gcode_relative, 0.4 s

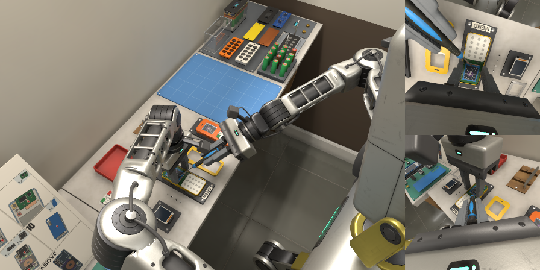R 427 -52 80, 41 73 -54, 87 -49 0, 16. L 468 12 39, -15 -3 -99, -18 98 -1, 41. Base. Camera 160 307 759, 38 -48 -79, -76 -65 3

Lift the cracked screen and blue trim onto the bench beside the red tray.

T1 G91 G1 X0.9 Y-0.2 Z4.7 A0.0 B0.0 C0.0 S0.0
